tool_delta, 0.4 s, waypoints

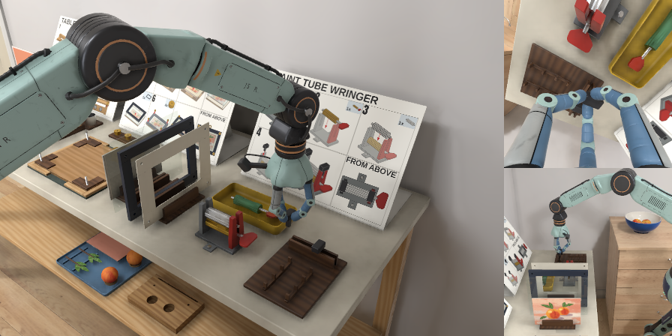R 76 596 791, 0 100 -1, 60 1 80, 11, tips 0 -11 144, 13 6 145, -14 7 145. Base. Camera 697, 0 52 85, 100 0 0

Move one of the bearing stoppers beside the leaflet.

R585473468499500500522t500527483i462479465m538479467
